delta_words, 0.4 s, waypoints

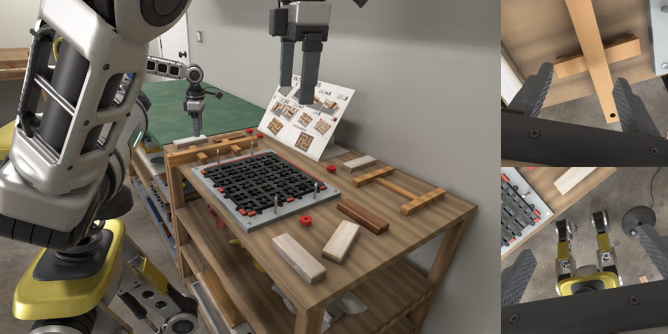R 75 106 488, 0 100 0, 15 0 -99, 110. L -193 399 1061, 0 100 -1, 1 -1 -100, 64. Base. Camera 1364, 1 46 89, 100 -2 0

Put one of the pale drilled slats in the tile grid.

R right 0 L left 79 down 16 away 107 ccw 28 B500500500
